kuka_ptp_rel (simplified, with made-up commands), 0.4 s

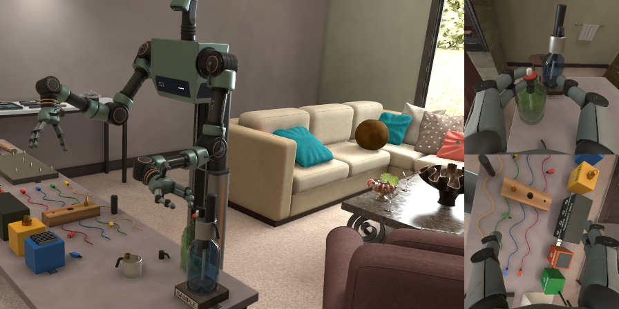R joints 32 -2 88 20 -108 -11, 595 -136 263, 16 37 -92, 91 30 28, 126, tips 0 -75 146, 12 74 147, -12 74 147. L joints 5 5 84 107 86 0, 463 502 209, 7 98 -21, 100 -7 0, 48, tips 0 33 146, 12 -32 147, -12 -32 147. Torso joints 917. Base. Camera 1283 1512 720, -69 -68 -26, -71 70 7

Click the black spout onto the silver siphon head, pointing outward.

R: PTP_REL {A1 0.06, A2 0.01, A3 -0.15, A4 0.01, A5 0.07, A6 -0.02}
L: PTP_REL {A1 -8.51, A2 -1.04, A3 1.50, A4 -13.78, A5 -23.71, A6 -0.67}
